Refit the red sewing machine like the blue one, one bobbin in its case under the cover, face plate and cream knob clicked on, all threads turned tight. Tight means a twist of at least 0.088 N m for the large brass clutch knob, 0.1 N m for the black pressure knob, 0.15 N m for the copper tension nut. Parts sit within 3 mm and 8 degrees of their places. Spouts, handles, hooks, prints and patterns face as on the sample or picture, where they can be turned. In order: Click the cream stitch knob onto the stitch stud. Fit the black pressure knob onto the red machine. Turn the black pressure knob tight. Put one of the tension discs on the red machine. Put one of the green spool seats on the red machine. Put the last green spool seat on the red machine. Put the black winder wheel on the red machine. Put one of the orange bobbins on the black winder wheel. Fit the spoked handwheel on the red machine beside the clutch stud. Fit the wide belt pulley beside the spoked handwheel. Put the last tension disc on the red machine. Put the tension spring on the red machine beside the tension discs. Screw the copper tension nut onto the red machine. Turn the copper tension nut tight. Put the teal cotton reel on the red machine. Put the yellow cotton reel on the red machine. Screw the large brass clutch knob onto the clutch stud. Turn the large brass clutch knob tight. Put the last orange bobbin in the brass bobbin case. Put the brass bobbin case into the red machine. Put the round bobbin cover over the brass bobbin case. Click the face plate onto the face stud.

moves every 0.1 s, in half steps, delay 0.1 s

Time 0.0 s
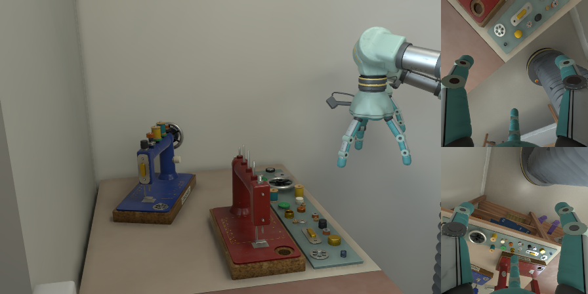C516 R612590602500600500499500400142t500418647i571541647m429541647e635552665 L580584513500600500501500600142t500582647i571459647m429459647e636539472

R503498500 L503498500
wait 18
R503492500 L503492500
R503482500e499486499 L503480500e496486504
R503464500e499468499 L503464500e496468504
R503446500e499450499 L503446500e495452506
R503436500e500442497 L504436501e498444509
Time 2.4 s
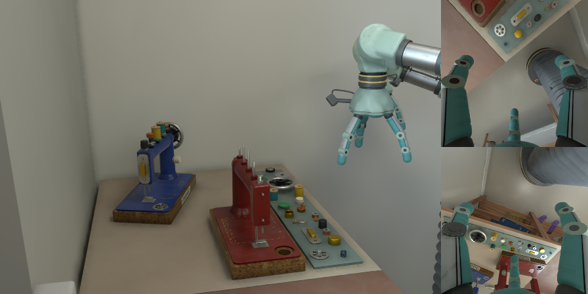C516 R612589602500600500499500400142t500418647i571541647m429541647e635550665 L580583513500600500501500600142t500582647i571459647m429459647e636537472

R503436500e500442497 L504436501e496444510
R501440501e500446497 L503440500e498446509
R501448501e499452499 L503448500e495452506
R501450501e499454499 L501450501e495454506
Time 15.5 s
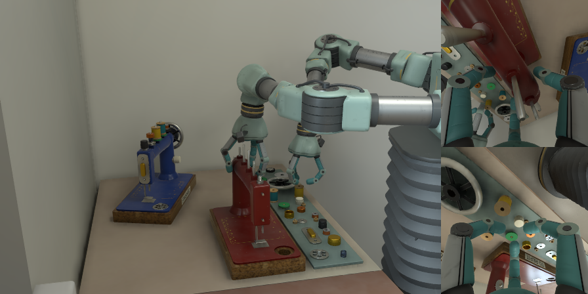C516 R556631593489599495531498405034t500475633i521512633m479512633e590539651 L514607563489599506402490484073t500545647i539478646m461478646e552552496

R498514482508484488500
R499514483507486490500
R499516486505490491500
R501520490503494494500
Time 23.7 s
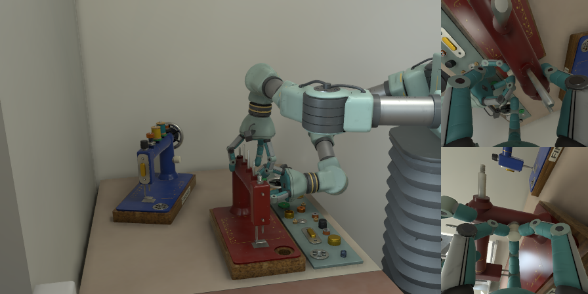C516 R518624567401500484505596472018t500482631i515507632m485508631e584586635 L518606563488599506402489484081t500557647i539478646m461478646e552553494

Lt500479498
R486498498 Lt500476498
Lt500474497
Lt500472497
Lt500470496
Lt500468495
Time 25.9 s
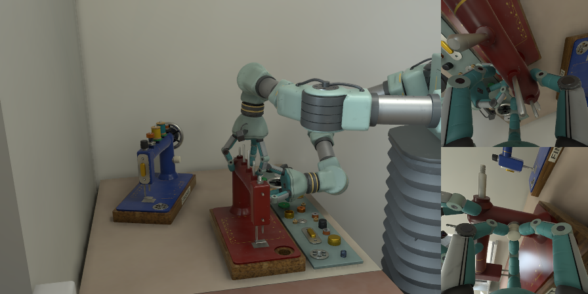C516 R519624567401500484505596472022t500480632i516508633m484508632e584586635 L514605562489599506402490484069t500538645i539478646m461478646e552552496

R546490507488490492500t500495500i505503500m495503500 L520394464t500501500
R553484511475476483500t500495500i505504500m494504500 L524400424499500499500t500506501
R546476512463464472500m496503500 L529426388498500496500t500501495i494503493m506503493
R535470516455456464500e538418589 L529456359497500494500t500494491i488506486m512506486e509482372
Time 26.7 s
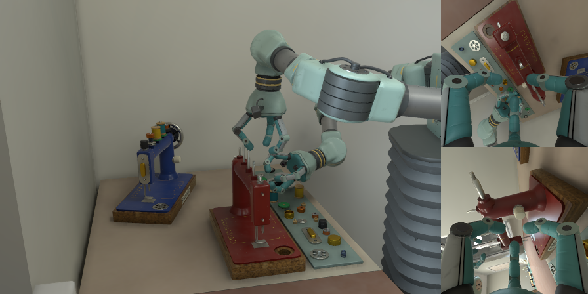C516 R532617571416516448547571447033t500475632i521512632m479512633e596571657 L523584528492600505401493484043t500530633i525485633m475485633e555539465

R557468568472464447500 L564492380497500494500t500497500i496502500m504502500
R558474575485474448500 L566494398497500494500t500504503i496502499m503502499
R557480577495480452500 L563496414t500498499i488507494m512507494
R554482577504484455500 L559496424498500496500t500497498i498501499m502501499
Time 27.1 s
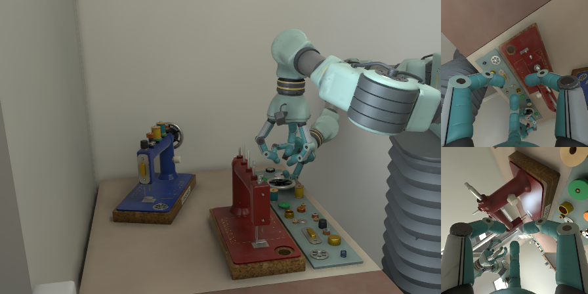C516 R542613583436529429575543450033t500475632i521512633m479512633e614562672 L534583507495600503401495484036t500529634i521488632m478487632e563539444

R559484587512488454500e604506541 L566496422498500496500t500491495i494504497m506504497
R570480605523490448500e593472534 L582498407497500494500t500498500i505497503m495497503
R581480618536494443500 L595512397
R587480627546496441500 L599538395497500494500
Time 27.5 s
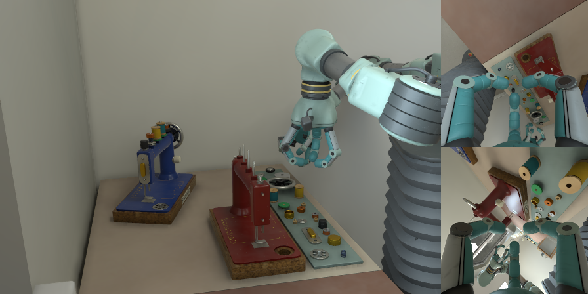C516 R553611599452551429588523458033t500475632i521512633m479512633e634560681 L546583493497600502401497484027t500523631i518490631m482490631e572540430

R586484628554500444500 L585570410m498499501
R583488631561502448500 L561598437497500494500
R579492630566504452500 L535604462
R576494627570506456500 L516588485
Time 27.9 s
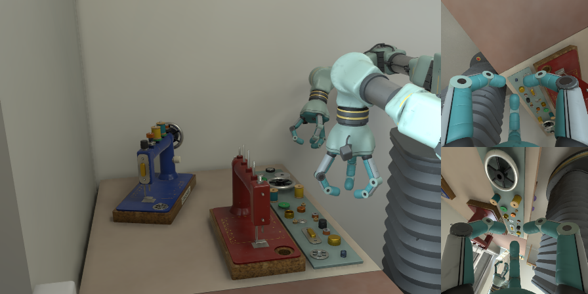C516 R569609623474583451592506461033t500475632i521512633m479512633e646551683 L560596478499600501401499484033t500524633i521488632m479488632e586547414

R570502619571506462500 L507558495
R565518609567504466500 L503526500
R553534584554502474500 L503508500500500500500
R535548551535500483500 L501498499
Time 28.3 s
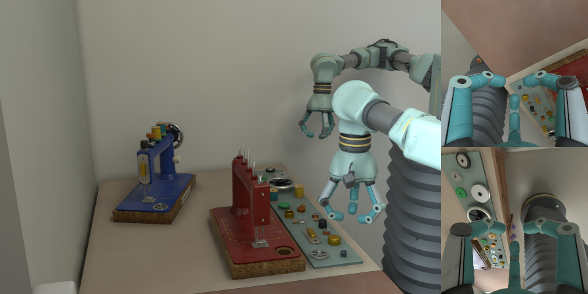C516 R582611645494599489591501458033t500475632i521512633m479512633e648548683 L561606477500600500401500484033t500524633i521488632m479488632e588553412

R518544522518500492500e481498497
R506528505507498495500
hold
hold
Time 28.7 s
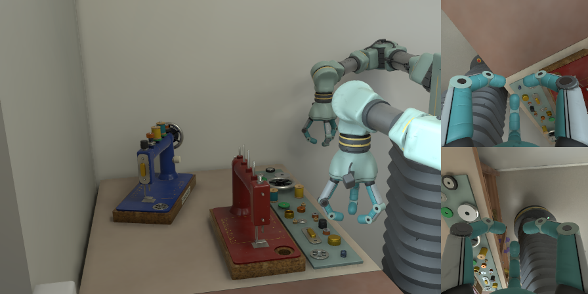C516 R585618650500600500591500458033t500475632i521512633m479512633e646548683 L561606477500600500401500484033t500524633i521488632m479488632e588553412

R504498498500500500500
hold
B502499504
B508497517
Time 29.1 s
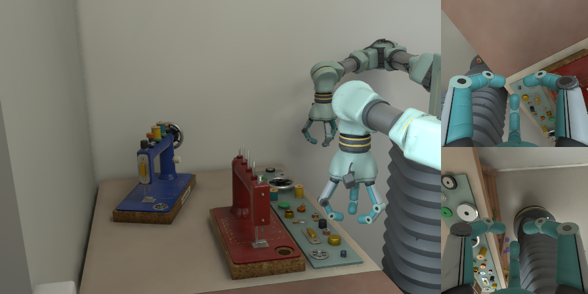C516 R585618650500600500591500458033t500475632i521512633m479512633e646547683 L561606477500600500401500484033t500524633i521488632m479488632e588553412

B516495535
B524493552
B529492562
B530491563
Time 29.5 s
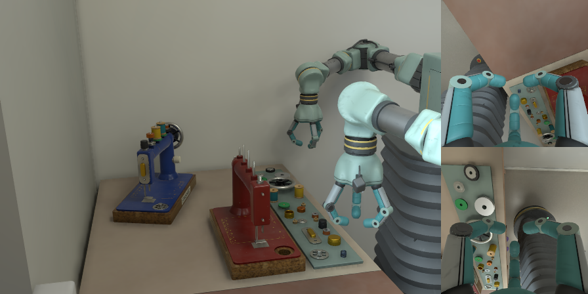C516 R568618645500600500595500468033t500475632i521512633m479512633e629547684 L562606470500600500403500474033t500524633i521488632m479488632e594553409

B526492554
B518495538
B508498518
hold
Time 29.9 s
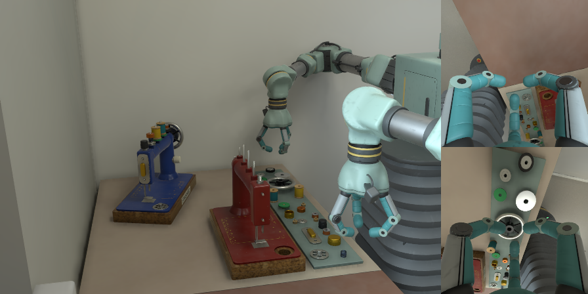C516 R544619635501600500598500481033t500475632i521512633m479512633e598547682 L561606461500600500408500462033t500524633i521488632m479488632e604553405

hold
hold
hold
hold
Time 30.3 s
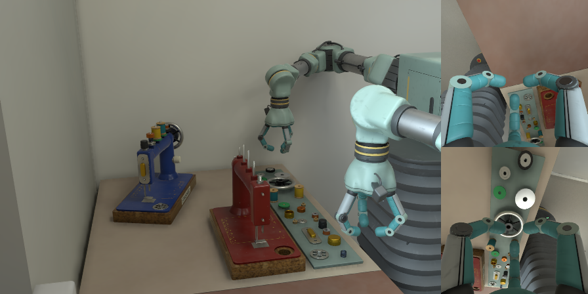C516 R546618635500600500598501481033t500475632i521512633m479512633e597547682 L564606461499600500408500461033t500524633i521488632m479488632e605553404

hold
hold
hold
R504476498t500501500i499500500
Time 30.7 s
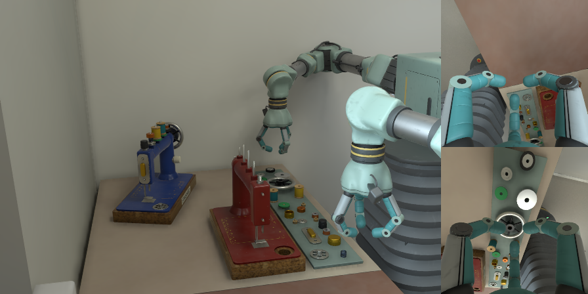C516 R545618635500600500598500481033t500475632i521512633m479512633e596547681 L562606461500600500408500462033t500524633i521488632m479488632e605553404

R505460491500494500500m501499500
R510462466500474500500
R519484436500452500500
R526512407500434500500
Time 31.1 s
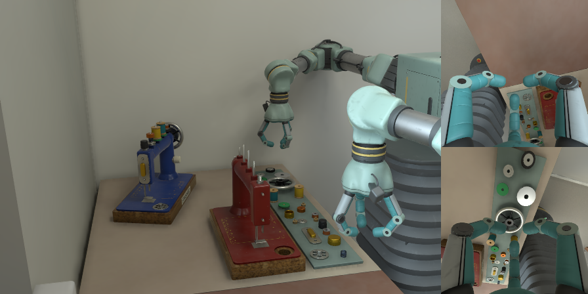C516 R546613632500600500599500489032t500476632i521512632m479512632e596546681 L563606461500600500408500462033t500524633i521488632m479488632e605553404

R531534390500426500500
R534546374500424500500e397486438
R535548361500426500500
R536542351500430500500
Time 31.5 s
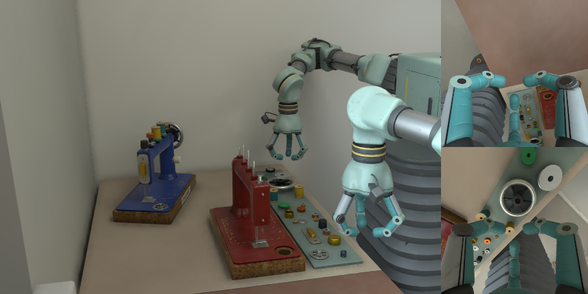C516 R551619612500600501594500533031t500476632i521512632m480512632e584544675 L563606461500600500408500461033t500524633i521488632m479488632e605553404

R537538347499436499500
R537534344497442500500
R536532346497448500500e384520345
R536532346497450500500e398522330
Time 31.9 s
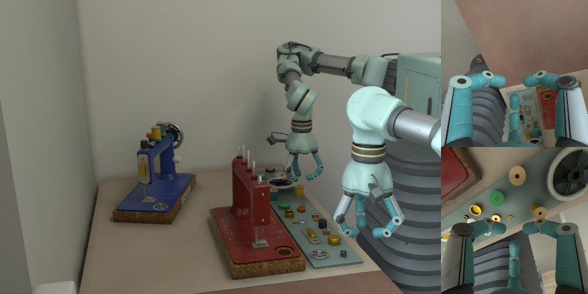C516 R556627585500600501575499567031t500476632i521512632m480512632e560544654 L563606461500600500408500462033t500524633i521488632m479488632e605553404

R535530347500452500500
R533530354499454499500
R531530368499458501500
R522536408497470500500
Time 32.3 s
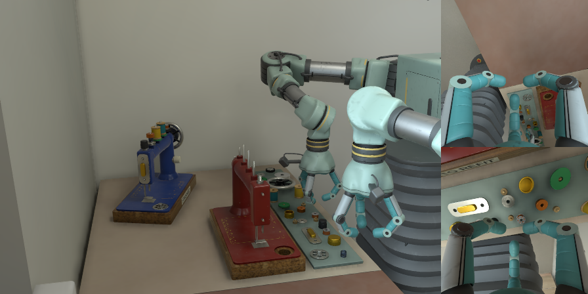C516 R561632561500600501555499584031t500476632i521512632m480512632e543548623 L563606460500600500408500462033t500524633i521488632m479488632e605553404

R512538451
R505530488499494499500
R503514500
hold
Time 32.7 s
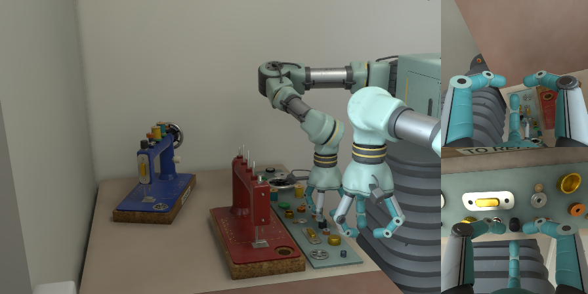C516 R564639549500600501543499590031t500476632i521512632m480511632e540554609 L563606460500600500408500462033t500524633i521488632m479488632e605553404

L501498501
hold
hold
hold
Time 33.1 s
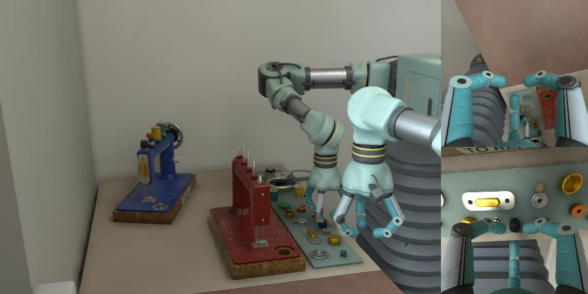C516 R564639549500600500543500590031t500476632i521512632m480511632e540554609 L563606460500600500408500462033t500524633i521488632m479488632e605553404

R500498506
R502498507
hold
R502498504
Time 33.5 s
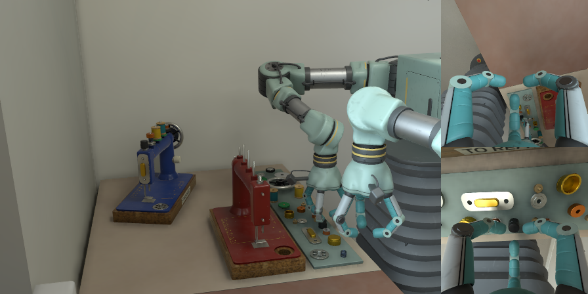C516 R564639549500600500543500590031t500476632i521512632m480512632e540554609 L563606460500600500408500461033t500524633i521488632m479488632e605553404

hold
hold
R501508501
R500518500
R500522500499502501500
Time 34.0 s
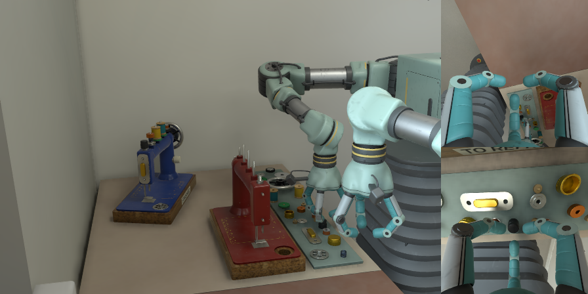C516 R564640549500600500543500590031t500476632i521512632m480512632e540554610 L563606460500600500408500462033t500524633i521488632m479488632e605553404

R500518500t500504500i497498500m504498500
R501510501i496498500
Rt500504500i496498500m504498500
R501500501t500504500i496498500m504498500
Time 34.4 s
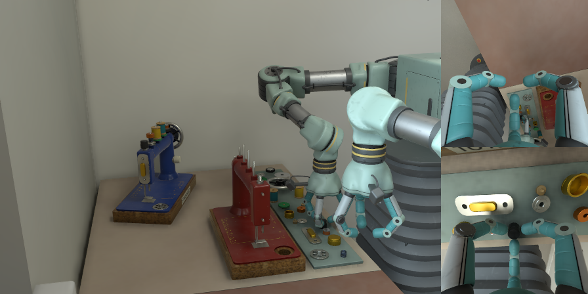C516 R563643549500600500543500590025t500480632i518510632m483510633e540557609 L563606460500600500408500462033t500524633i521488632m479488632e605553404

Ri496498500m504498500
Rt500503500i496498500m504498500
Rt500499500i498499500m500499500
R503488503t500502498i496497497m505497497
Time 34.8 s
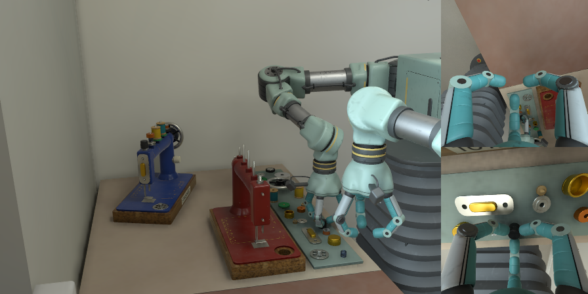C516 R563643549500600500543500590018t500482633i515509633m486509633e540557609 L563606460500600500408500462033t500524633i521488632m479488632e605553404

R501474501500496500500t500506496i491495493m509494493
R494452492500486500500t500510494i487493490m513493490
R486434479501472501500
R477418463501454501500
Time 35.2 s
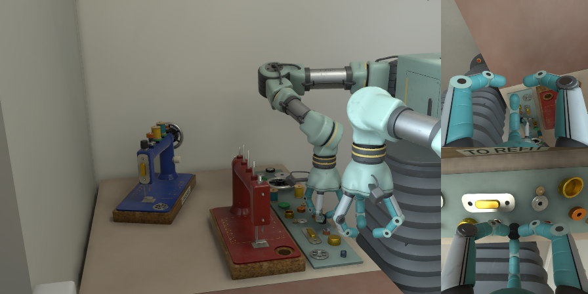C516 R563638548500600500539500592016t500483632i514507631m487508632e540554609 L563606460500600500408500462033t500524633i521488632m479488632e605553404

R470408450500438500500
R461402442500430500500i489494492
R451400441500428500500
R441400440500426500500
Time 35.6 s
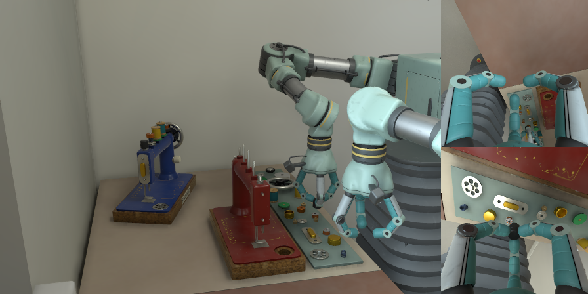C516 R557622539499600500504500600016t500483632i514508631m487508632e540540603 L563606460500600500408500461033t500524633i521488632m479488632e605553404

R428402439500426500500
R415404438500428500500
R407408439500432500500
R400412441500436500500
